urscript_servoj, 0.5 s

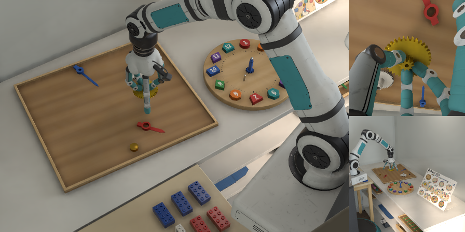R joints -1 33 98 0 48 -27, 617 10 114, 1 0 -100, 88 47 1, 16, tips 0 -16 146, 89 -29 145, 10 13 146, -9 12 146, -91 -29 145. Torso joints 625. Base. Camera -101 772 1316, 38 -48 -79, -77 -64 2
servoj([-0.0141, 0.5785, 1.7190, 0.0063, 0.8369, -0.4788])
rq_move(229)
set_thumb([0.000, -0.016, 0.146])
set_index([0.089, -0.029, 0.145])
set_middle([0.010, 0.013, 0.146])
set_ring([-0.009, 0.012, 0.146])
set_little([-0.091, -0.029, 0.145])
set_torso([0.625])
set_base([0.000, 0.000, 0.0000])

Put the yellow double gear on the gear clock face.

servoj([0.2341, 0.4441, 1.9417, -0.0036, 0.7571, -0.6245])
rq_move(253)
set_thumb([0.000, -0.007, 0.141])
set_index([0.089, -0.029, 0.146])
set_middle([0.004, 0.006, 0.142])
set_ring([-0.004, 0.005, 0.142])
set_base([0.000, 0.000, 0.0001])
